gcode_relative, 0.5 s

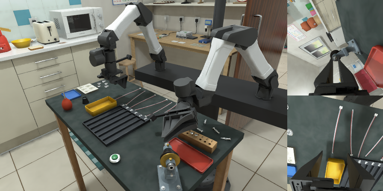R 397 -300 881, 0 -1 -100, 1 100 -1, 75. L 592 148 893, 90 43 -12, -26 28 -93, 15. Camera 978 446 1311, -62 -62 -47, -68 73 -5

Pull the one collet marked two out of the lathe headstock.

T2 G91 G1 X13.3 Y12.8 Z-1.5 A-1.2 B-1.1 C0.1 S15.0
